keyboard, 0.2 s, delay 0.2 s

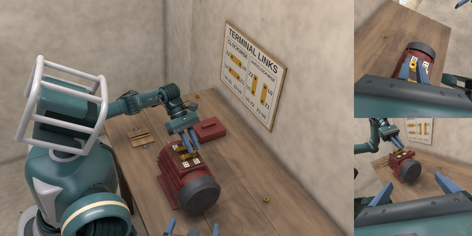R 50 845 532, 22 34 92, 98 -7 -20, 110. L 60 851 839, 41 71 -58, -81 -1 -59, 18. Base. Camera 1074, 0 65 76, 100 0 0

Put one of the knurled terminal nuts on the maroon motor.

L> f4 x18
